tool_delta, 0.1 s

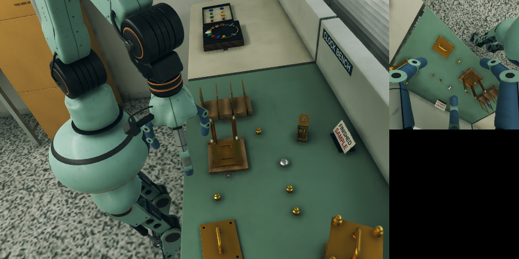R -100 434 433, -1 100 -1, -21 1 98, 111, tips 0 -65 146, 54 31 146, -54 31 146. Base. Camera 755, -11 66 74, 99 17 0

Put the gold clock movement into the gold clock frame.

R449526520499499508482t500506500i489494500m511494500 B500500500
